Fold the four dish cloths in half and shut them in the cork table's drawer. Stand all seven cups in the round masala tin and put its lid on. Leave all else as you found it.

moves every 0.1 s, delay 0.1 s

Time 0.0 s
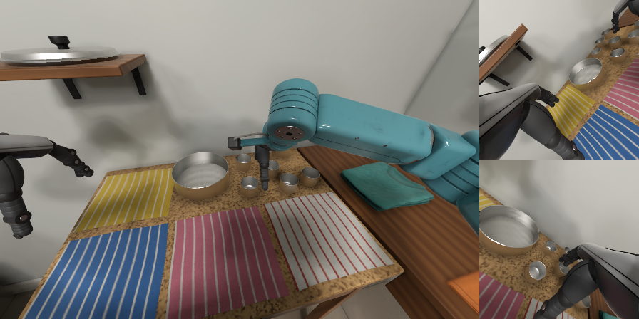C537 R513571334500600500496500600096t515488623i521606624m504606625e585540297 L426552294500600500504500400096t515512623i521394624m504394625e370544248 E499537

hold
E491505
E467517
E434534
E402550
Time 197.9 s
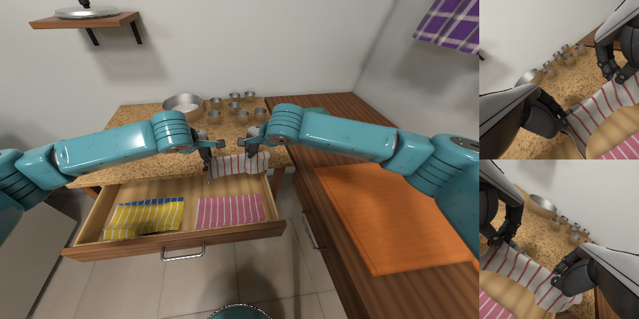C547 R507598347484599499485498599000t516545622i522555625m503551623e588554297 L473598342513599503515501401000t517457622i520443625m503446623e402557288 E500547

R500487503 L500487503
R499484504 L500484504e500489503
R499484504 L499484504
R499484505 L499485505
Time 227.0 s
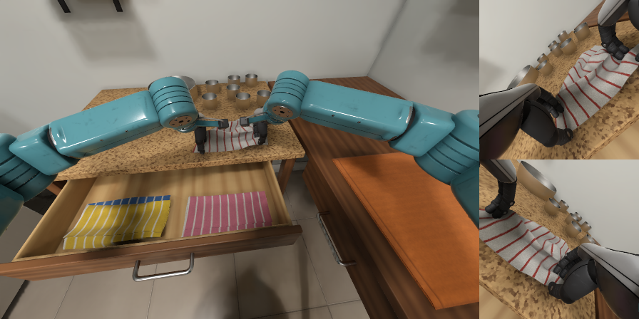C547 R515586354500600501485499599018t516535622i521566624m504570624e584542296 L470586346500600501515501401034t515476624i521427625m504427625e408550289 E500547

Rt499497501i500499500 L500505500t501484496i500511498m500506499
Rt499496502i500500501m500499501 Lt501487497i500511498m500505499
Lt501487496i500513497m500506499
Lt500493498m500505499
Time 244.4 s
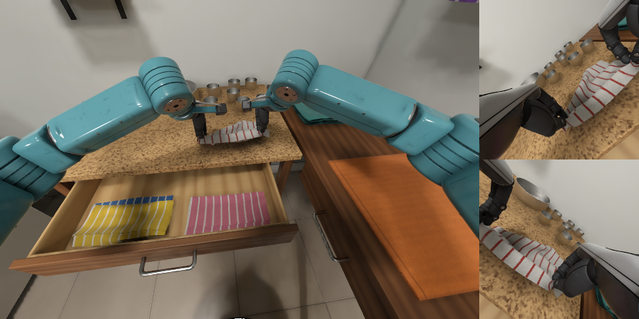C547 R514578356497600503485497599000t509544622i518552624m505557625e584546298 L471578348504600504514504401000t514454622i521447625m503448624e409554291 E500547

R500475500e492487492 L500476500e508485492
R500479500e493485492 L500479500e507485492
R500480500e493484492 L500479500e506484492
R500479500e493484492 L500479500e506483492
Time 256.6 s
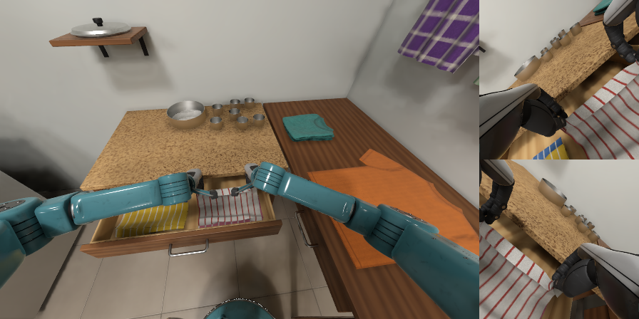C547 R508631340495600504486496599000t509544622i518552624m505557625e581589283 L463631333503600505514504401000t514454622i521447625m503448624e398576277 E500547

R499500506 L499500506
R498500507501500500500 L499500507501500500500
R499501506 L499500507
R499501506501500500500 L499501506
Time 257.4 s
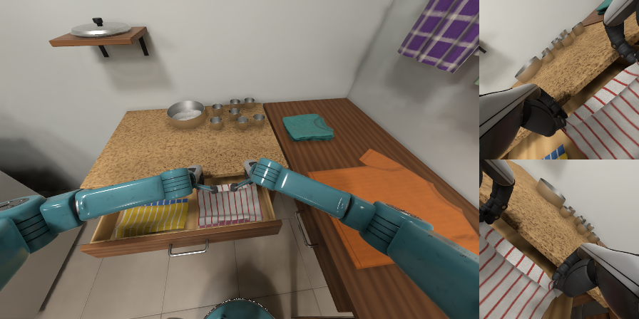C547 R507632345495600505486494599000t509544622i518552624m505557625e578588284 L462632338503600506515506401000t514454622i521447625m503448624e399576278 E500547

hold
L500500500
R501501500
L500501500
R501503497e502499501 L501503497
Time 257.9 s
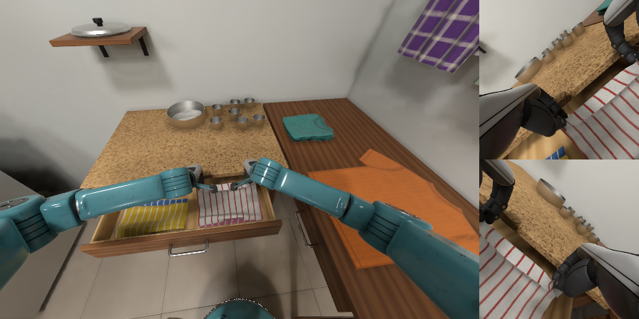C547 R507632345495600506486494599000t509544622i518552624m505557625e578588284 L462632339503600507515506401000t514454622i521447625m503448624e399576278 E500547

R501506494499500500500 L501505494499500500500
R501507492 L501507492
R500506492498500500500 L501507492498500499500
R501506491 L501506491
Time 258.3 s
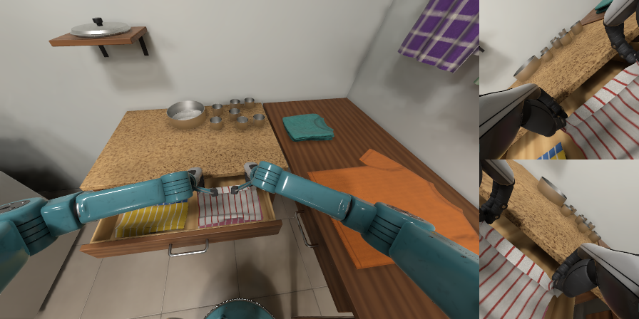C547 R507634342495600504486495599000t509544622i518552624m505557625e579588283 L463634336504600505514505401000t514454622i521447625m503448624e399578277 E500547

R501506491 L501506491499500500500
R501505491499500500500 L501506491
R501505491 L501505491499500500500
R501506491499500500500 L501505491
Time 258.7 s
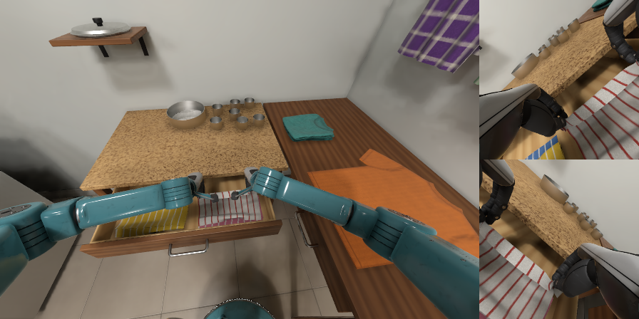C547 R508636339495600503486497599000t509544622i518552624m505557625e580590282 L463636333504600504514504401000t514454622i521447625m503448624e398579276 E500547

R501506491 L501506491499500500500
R501506491499500499500 L501507490499500500500
R501507490 L501507490
R501508490499500500500 L501507491499500500500e500501498
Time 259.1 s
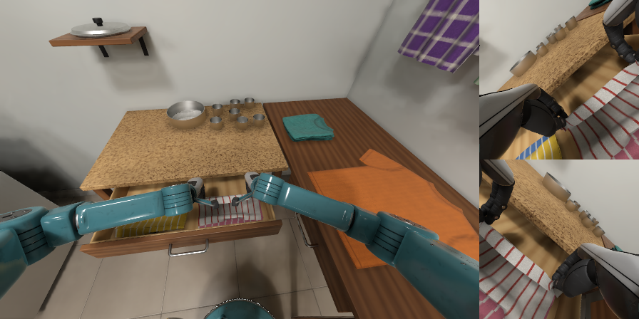C547 R508639335496600502486498599000t509544622i518552624m505557625e581592280 L464639328504600503514502401000t514454622i521447625m503448624e398581273 E500547

R502508491 L501508491e500501499
R502507491499500500500 L501508491499500500500
R501508491 L501508491
R501508492499500500500 L501507493499500500500
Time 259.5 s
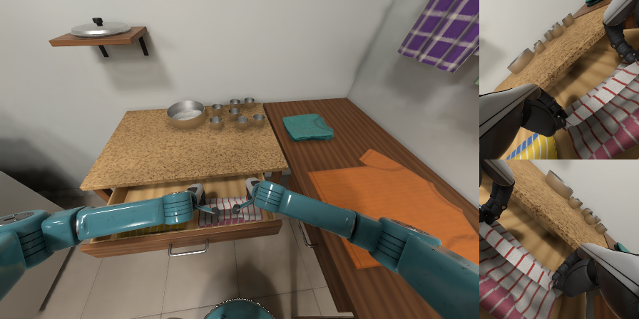C547 R509642331496600500486499599000t509544622i518552624m505557625e582593278 L464642324504600501514501401000t514454622i521447625m503448624e398581273 E500547

R501508493 L501508493
R501508494498500500500 L501508493499500499500
R501508494 L501508494
R501507494 L501507495499500500500
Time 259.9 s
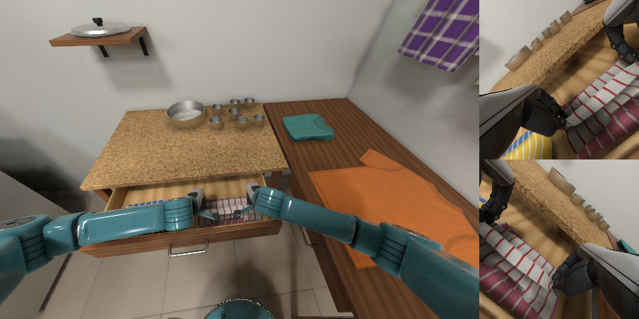C547 R509645328496600499486501599000t509544622i518552624m505557625e583594276 L465645321505600500514499401000t514454622i521447625m503448624e398583271 E500547

R500507495499500499500 L501507495
R500506496 L500506496499500500500
R500505497 L500506497
R501505498e501498500 L500505498
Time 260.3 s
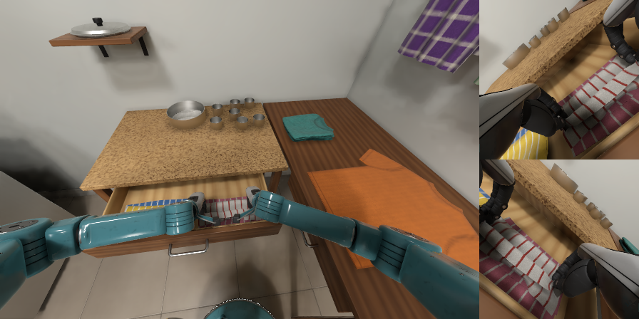C547 R510648326497600498486502599000t509544622i518552624m505557625e583595275 L465648320505600499514498401000t514454622i521447625m503448624e398584270 E500547

R501504499e501498501 L501504499
R500503500 L500503499
R500504499499500500500 L500504499499499500500
hold
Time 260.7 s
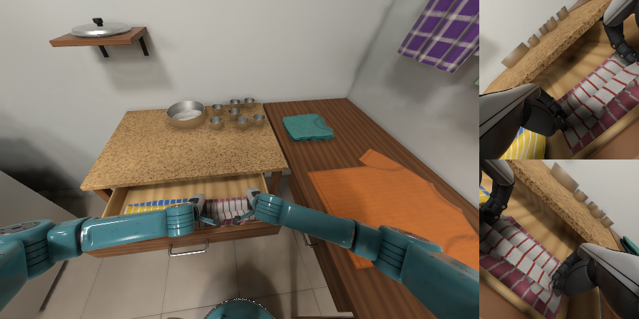C547 R510650326497600497486502599000t509544622i518552624m505557625e583595274 L465650319505600498515498401000t514454622i521447625m503448624e399585270 E500547

R500501500
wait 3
Rt508518492i502488495m500491496 Lt504482492i498515493m502505498
Rt507503499i502498499m500497498 Lt502499499i499503498m501498500
Rt506492502i502505501m500501499 Lt502508502i500498500m501496501
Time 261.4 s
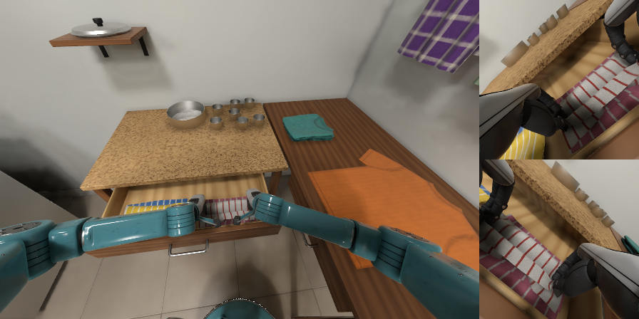C547 R510650326497600497486503599000t509544622i518553624m504557625e583596274 L465651319505600498515497401000t513454622i521446625m503447624e399585270 E500547

R500500500499500500500t506487503i501510502m500505500 Lt503515503i502491500m500490501
Rt507489503i501508502m500503501 L500500500499501500500t503512503i501495500m501495501
Rt502489501i501509501m500507501 Lt501512501i501492500m500493501
Rt500495500i501505500m500504500 Lt500506500i500495500m500495500
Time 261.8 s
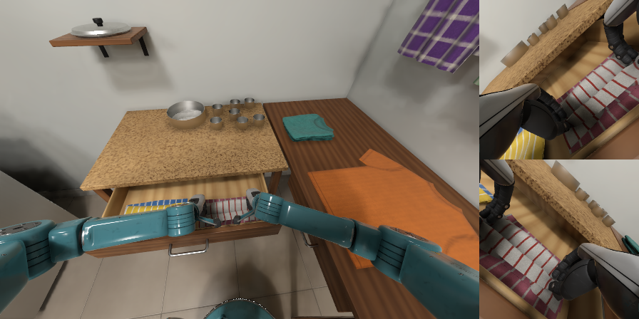C547 R510650326497600496486503599011t515534624i521561626m504561625e583595275 L465651319505600497515497401011t515466624i521440625m504440625e399585270 E500547

R500499500i500503500 L500499500m500496500
R500498500 L500498500
R500497501 L500497501
R500495501 L500495501
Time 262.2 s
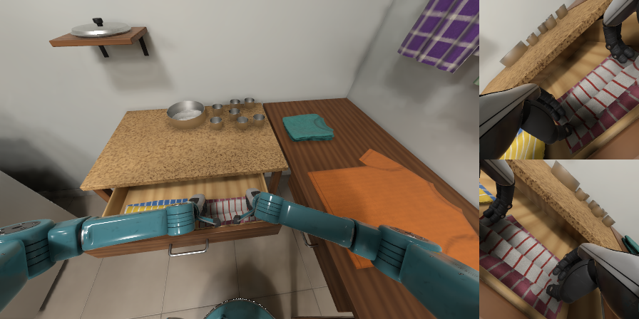C547 R510650326497600496486503599021t516529624i521565626m504565625e583595275 L465650319505600497514496401022t515471624i521435625m504435625e399585270 E500547

R500492501 L500492501
R500489501t500499500m500501500 L499489501501499500500
R500486502501500500500 L499486502
R500484502 L500484502501500500500i500499500m500499500
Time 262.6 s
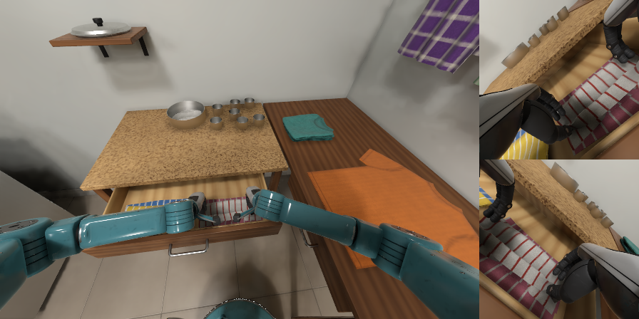C547 R510647326497600496486504599021t516529624i521565626m504565625e583595275 L465647319505600498515497401022t515472624i521435625m504435625e398584271 E500547

R500483502501500500500 L500483502e497492505
R499483502501500500500 L500483502501500500500e497491505
R499482502502500500500 L500482502502500500500e497493504
R500480503503500500500 L500481502503500500500i500501500m500501500
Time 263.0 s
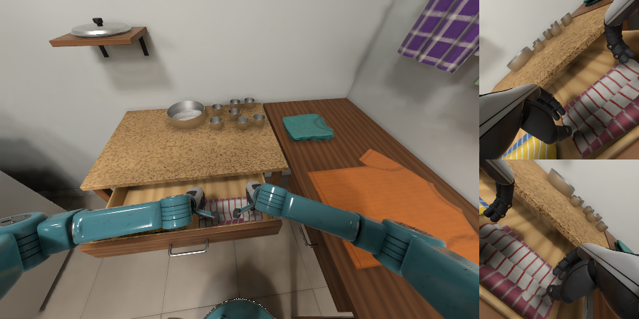C547 R510640327496600498486502599022t516528624i521565626m504565625e584593277 L465640320505600499515498401023t515472624i521434625m504434625e397581272 E500547

R500479503503500501500 L499479503503500501500
R500479503503500501500t500501500m500499500 L499479503503500501500t500499500i500499500m500501500
R500479503503500500500 L499479503503500501500i500501500
R500480503503500500500e501492507 L500480503503500500500
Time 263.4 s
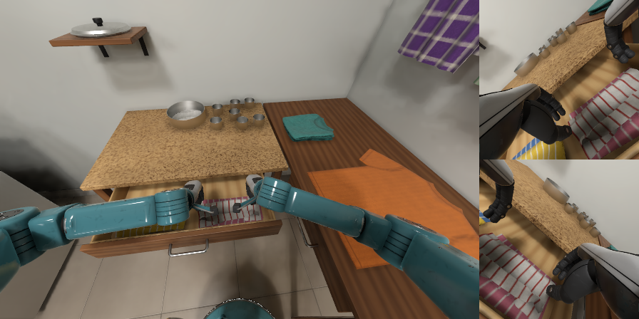C547 R509631328495600502486497599022t516528624i521565626m504565625e585591279 L465631321504600503515503401022t515472624i521435625m504435625e396579273 E500547

R499488502 L500487502i500501500
R500496500
hold
hold
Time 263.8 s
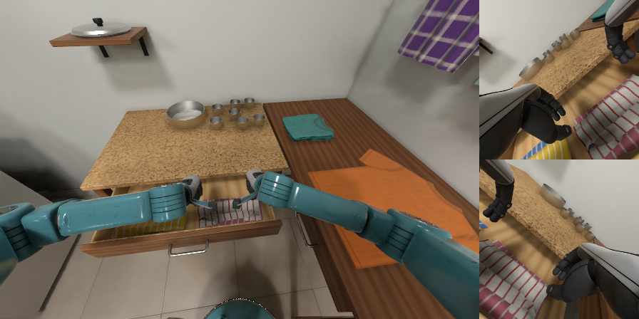C547 R509626329495600505486495599020t516529624i521565626m504565625e585589281 L464626322504600506515505401021t516471624i521436625m504435625e395577274 E500547

R500494503501500499500t499499500m500501500 L492500493504500501500
R500489505 L484499486508500502500t500496499i500502499m500501499
R500486506501500499500 L480499482509500503500t500498500i500502500m500502500
R501486505501500499500t500499500i500501500m500501500 L481499483509500503500t500496499i500502500m500501500e483497483
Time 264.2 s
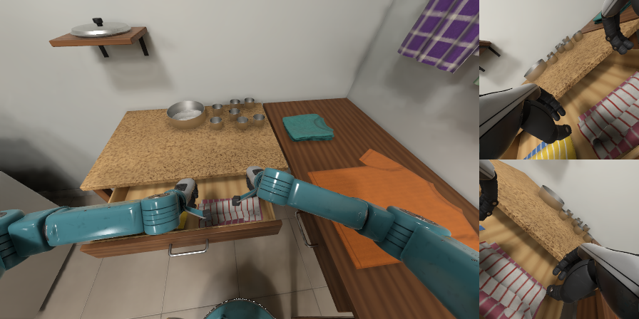C547 R509623330496600506486494599022t515529624i521565626m504565625e585588282 L460625319502599513515513402018t516469624i521436625m504436625e392577271 E500547

R501486506502500499500 L481499483509499502500t501490497i500506498m500503499e483496483
R500486506t500499500m500501500 L480499483509499502500t499499500i500502500m500503500
R500486505502500499500t500499500 L480499483509500502500t500497500i500502500m500501500
R500485505t500499500i500501500m500501500 L481499483509500502500t499505502i500497502m500500501
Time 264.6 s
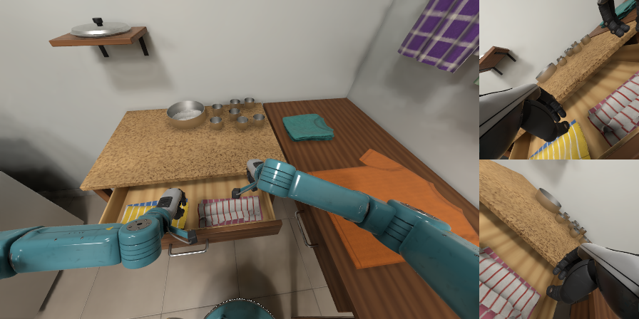C547 R510616333498600508486491599024t515527624i521566626m504566625e584585284 L451625311498596528514528405011t515465623i521440625m504439625e383576260 E500547

R501487506501500499500t500499500 L481499482509499503500t500501500i500499500m500501500
R501488506501501499500m500501500 L481500482509499503500t501493498i500505498m500504499
R501489506 L482501482510500502500t500501500i500501500m500501500
R501491505501500500500 L483502480510500501500t500494498i500504499m500501499
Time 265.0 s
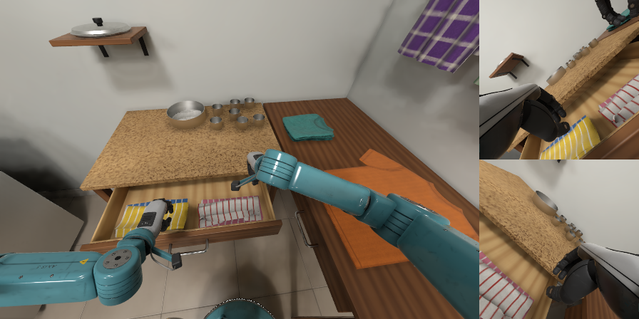C547 R510611335499599510486490599025t515527624i521567626m504567625e583584286 L444624305494592539514540409007t516463623i521442624m504440625e379575253 E500547

R501493505 L483503479511500502500t499503502i500498502m500501501
R501493505501500500500t500499500i500501500m500501500 L484504479511500502500t500502501i500500501m500500501
R501493506 L484504479511500501500t501495499i499504499m500503500
R501494506 L484504479511500501500t500500501i500502500m500502500e495496486
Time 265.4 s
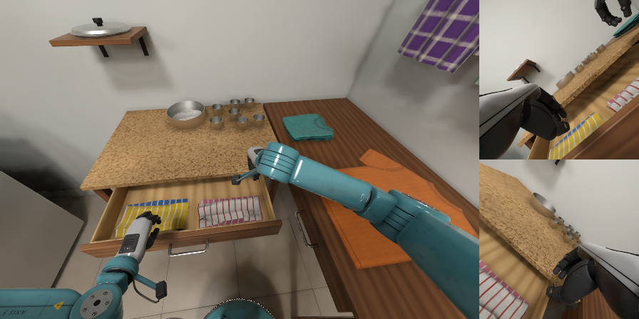C547 R510608338498599511486489598026t515526624i521567626m504568625e583582287 L437625296492584553513554417008t515464624i521441626m504441625e375573244 E500547

R501494505501500500500 L484504480511500502500t500497499i500503499m500502499
R501494505 L484504480510500502500t500491497i500506498m500503498
R501494506t501499500 L485506480510500501500t499498500i500503500m500504500
R501493506 L486507482511500501500
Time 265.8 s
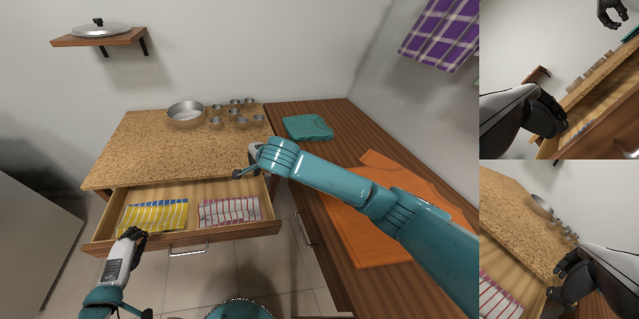C547 R511605340499599512486488598027t515526624i521568626m504568625e583581288 L430627288491575566511566426000t516458622i521446624m504444624e373572238 E500547

R501493505501500500500 L489510485510499501500t500501502i500501501
R501494505t500499500i500501500m500501500 L492512487509499502500t500498501i500503500m500504500
R501494505 L494515489509500502500i500503500m500503500
R501494505e502494504 L495516491509500501500t501489496i499507497m500504498
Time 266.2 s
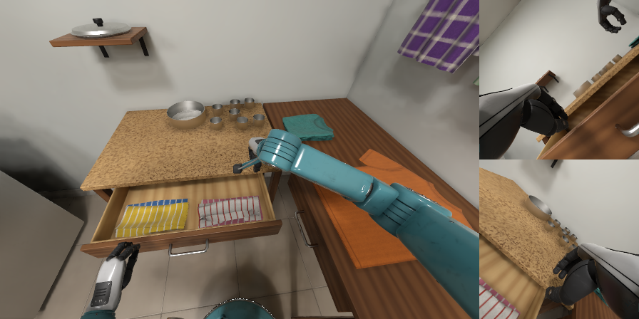C547 R511603342498599513486487598028t515525624i521568626m504569625e582579290 L426631282489564576509577437000t515459625i521447625m504448625e375576235 E500547

R501494506501500500500 L496516493509500501500t503477489i499516493m500507496e510517493
R501494506 L497516495508500501500t503474488i498518492m501508496e510517490
R501494505 L497516499505500501500t502484493i497512495m501505498e508513491
R501493505 L497515503503499500500t501496499i496502500m500502500e507511495
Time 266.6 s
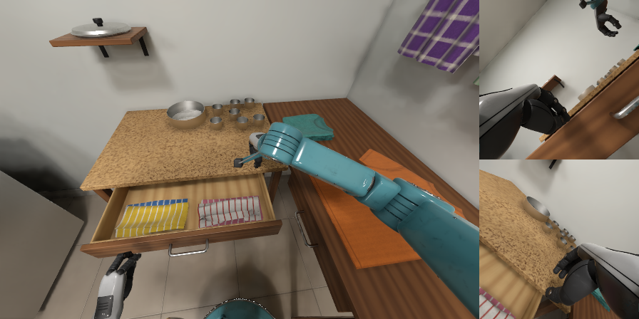C547 R511600345498599514486486598029t515525624i521569626m504569625e582577291 L424637279488554583508584447000t515450621i524453624m504450624e379582232 E500547

R501493506501500501500 L498514506502499500500t500505501i499497501m499500500e507509495
R501493505t500499500i500501500m500501500 L499513507502500501500t501505501m499500500e507509494
R501494505501500500500 L499513508502500501500
R501495505 L499513508502500500500i500499501
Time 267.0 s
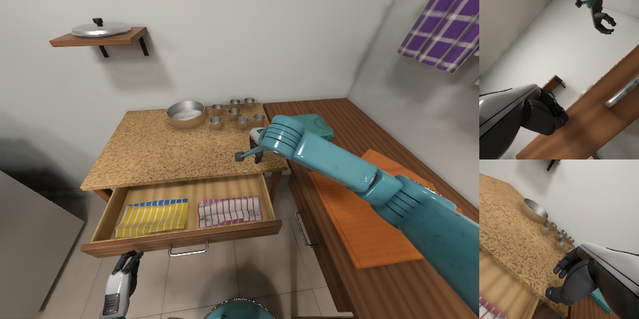C547 R512597347498599515486485598030t515524624i521569626m504570625e582575292 L423643282487551585507586450000t513453622i522450625m503449625e382587230 E500547

R500496504 L500508505t500504501i501499501m500500501
R500498501
L500500500t500504500
hold
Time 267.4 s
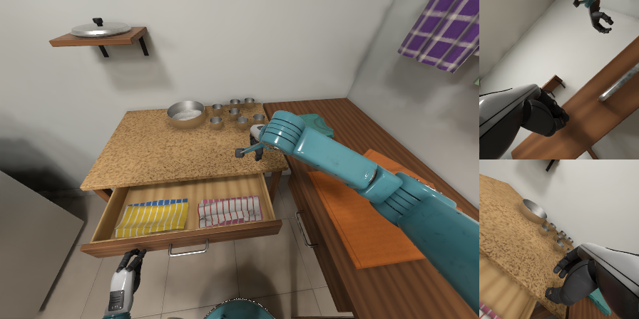C547 R512596348498599515486485598031t515524624i521570626m504570625e582574293 L423646283487549586508587451000t513454622i523451625m503450626e384589230 E500547

Li501497501m499499500
L500500503
L499500505
L499500506
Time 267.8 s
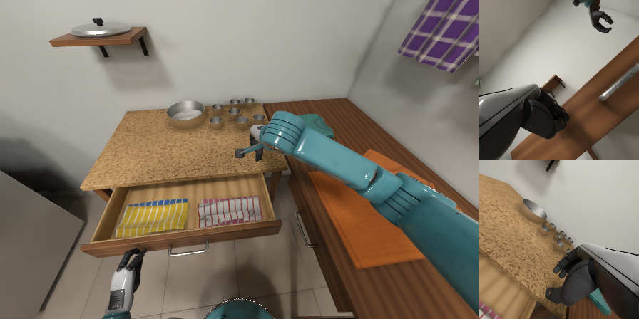C547 R512596348498599515486485598031t515524624i521570626m504570625e582575293 L423646284487550586508587451000t513456621i524449626m502449626e384589230 E500547

L499501507t499501500
L499501507t500490496i498508496m501504498
L499500508t502478490i497515492m501508496
L498500514t503476488i498515492m501508496
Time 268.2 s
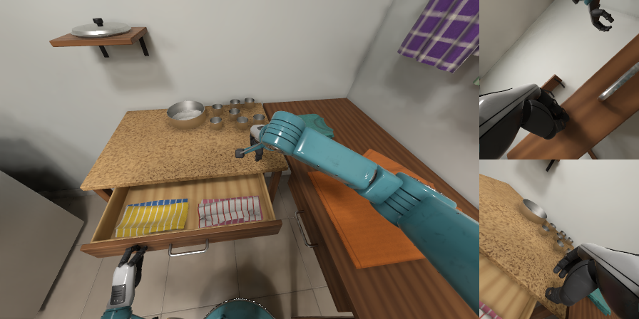C547 R512596348498599515486485598031t515524624i521570626m504570625e582575293 L422646287488549586508587451000t512455621i523452625m503450625e384589231 E500547

L497501520t502485493i501509496m501504499
L495501524t503493496i505503499m501501500
L495501525t502501499i506498501m501498501
L496501525t500505501i501495503m500496502
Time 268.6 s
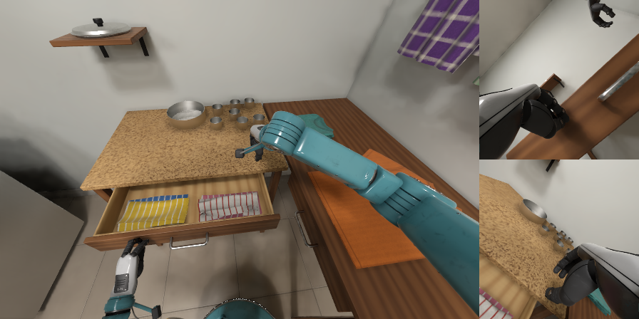C547 R512596348498599515486485598031t515524624i521570626m504570625e582575293 L422646293487549586508587451000t512454620i523453624m503451624e384589233 E500547

L496501524
L497500525t499503501
L497500525m499497502
L496500525
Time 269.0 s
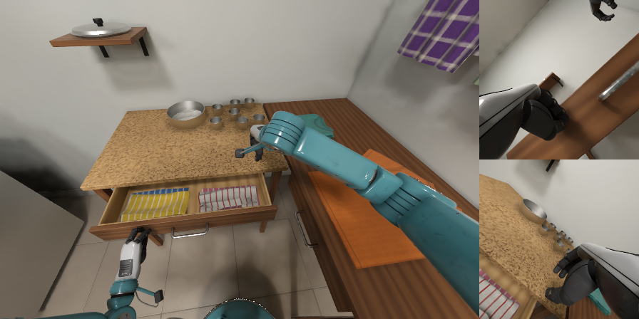C547 R512596348498599515486485598031t515524624i521570626m504570625e582575293 L420646302487550586508587451000t512456620i523452625m503450625e384589236 E500547

L496500524
L496500524t500502500
L496500524
L496500525t500502500m499496502e503499513
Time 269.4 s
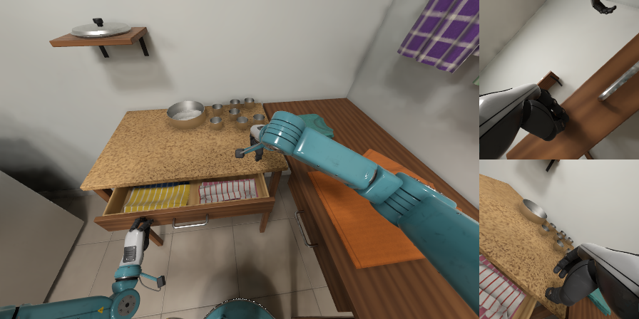C547 R512596348498599515486485598031t515524624i521570626m504570625e582575293 L419646310488550586508587451000t512457620i523452624m503451625e384589239 E500547

L496500525
L496500525t500502501
L496500524
L496500524
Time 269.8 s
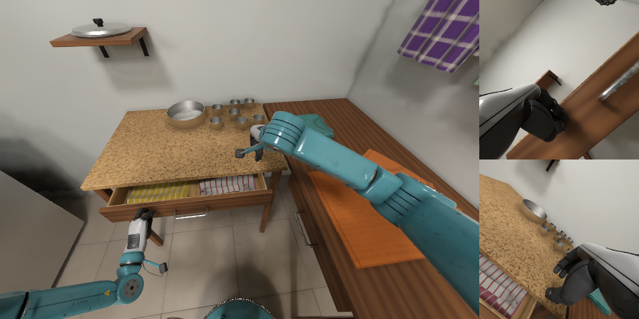C547 R512596348498599515486485598031t515524624i521570626m504570625e582575293 L418646318488550586507587451000t512457620i523452624m503451624e385589243 E500547

L496500524
L496500524
L496500525
L496500525
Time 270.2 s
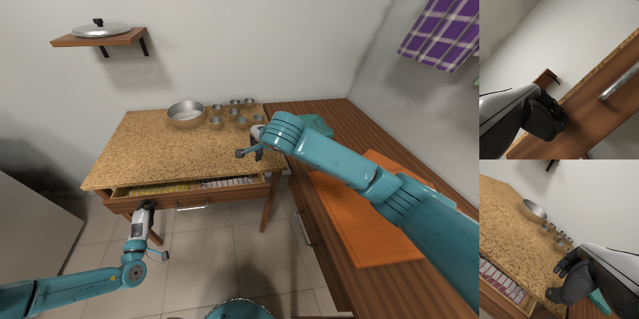C547 R512596348498599515486485598031t515524624i521570626m504570625e582575293 L417646327488550586507587451000t512457620i523452624m503451624e387589246 E500547

L496500523
L497500519
L497500515
L497500513i501496502
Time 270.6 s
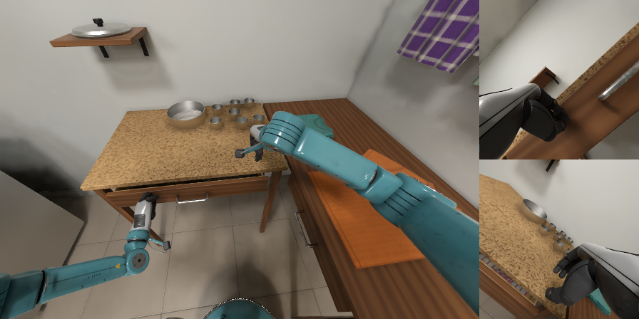C547 R512596348498599515486485598031t515524624i521570626m504570625e582575293 L416646334488550586508587451000t512457620i523452624m503451624e388589249 E500547

L497500513
L497500513
L498500512
L498500512
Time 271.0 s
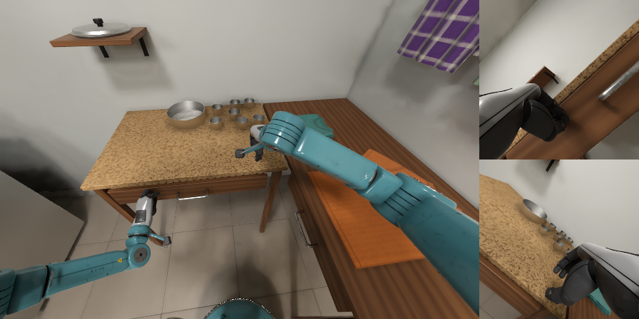C547 R512596348498599515486485598031t515524624i521570626m504570625e582575293 L415646338488550586507587451000t512458620i522453625m503451624e390590251 E500547

L498500512
L498500510
hold
hold
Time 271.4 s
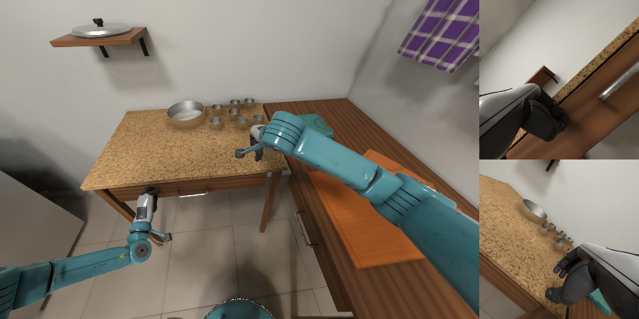C547 R512596348498599515486485598031t515524624i521570626m504570625e582575293 L415646340488550586508587451000t512458620i522453625m503451625e390590252 E500547

hold
L498500505
L498500507m500497502
L498500508
L498500508
L498500508
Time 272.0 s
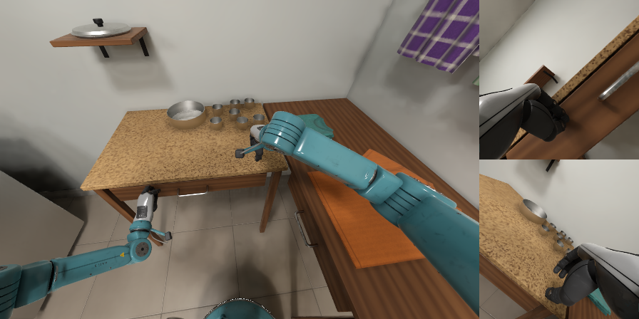C547 R512596348498599515486485598031t515524624i521570626m504570625e582575293 L414646341488550586508587451000t512458620i523453625m503451625e391590252 E500547

L498499508
L499499508
L499500507
L499500506
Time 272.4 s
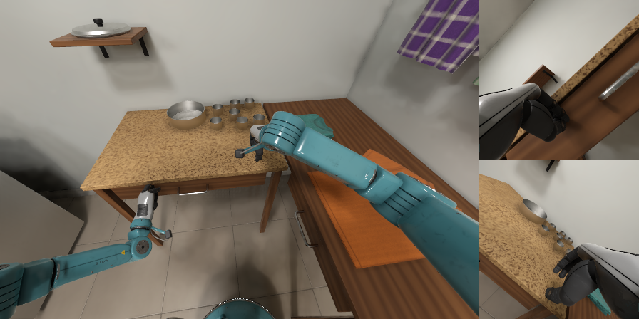C547 R512596348498599515486485598031t515524624i521570626m504570625e582575293 L414646343488550586508587451000t512458620i523453625m503451625e391590253 E500547

Li501496501
hold
hold
L499500497m499496502
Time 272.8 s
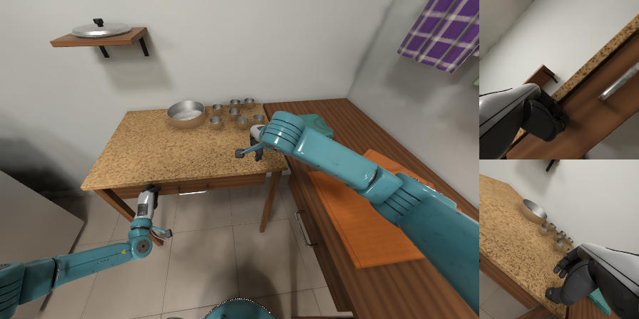C547 R512596348498599515486485598031t515524624i521570626m504570625e582575293 L414646343487550586508587451000t512458620i523453624m503452625e391590253 E500547

L500499489e494497497
L501499482i500498501e493496495
L502499480t502489496i498507497m500504498
L502498480t504477490i497516492m501509495
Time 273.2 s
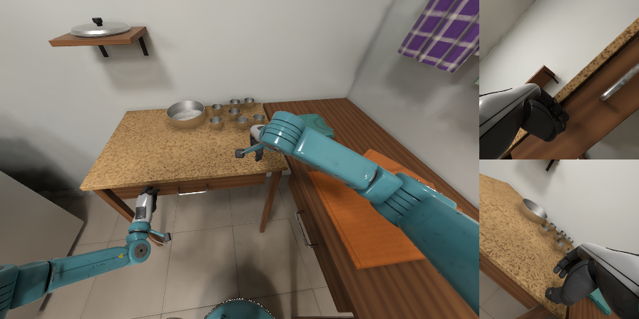C547 R512596348498599515486485598031t515524624i521570626m504570625e582575292 L414645338487549586508587451000t512459621i523449626m502448626e389589251 E500547

L501496482t504476489i497517491m502510494
L499490485497500500500t504484493i501510495m502506496
L498486487495500499500t504500500i505500500m502498499
L496483488494500499500t502513503i503489503m501493501
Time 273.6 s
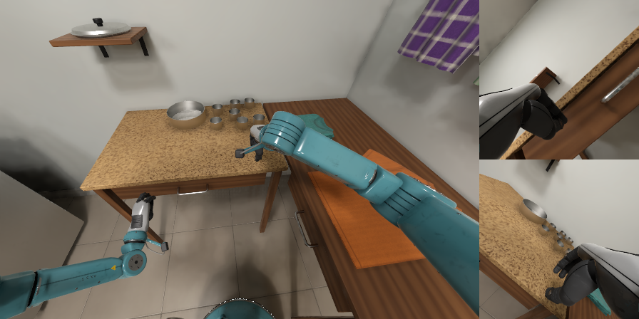C547 R512596348498599515486485598031t515524624i521570626m504570625e582575292 L415644331487551585508586450000t511453620i520453624m501449625e386587247 E500547

L496481489493500499500t500515503i500487504
L496480490493500499500t500514503i500488503m500494501
L496480490494501499500t500508501m501495500
L495479491494501500500t501503501i499497500m501497500
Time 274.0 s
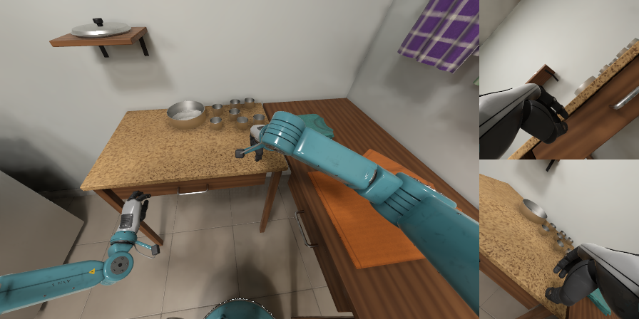C547 R512596348498599515486485598031t515524624i521570626m504570625e582575293 L413635325488560579509580440010t512466622i523441627m503442626e376576242 E500547

L495478493493500499500t501503501i499497499m501497500
L494476496491500499500t501501501i499498499
L493474497489500499500t501502501i499497499m500497499
L493473499488500498500
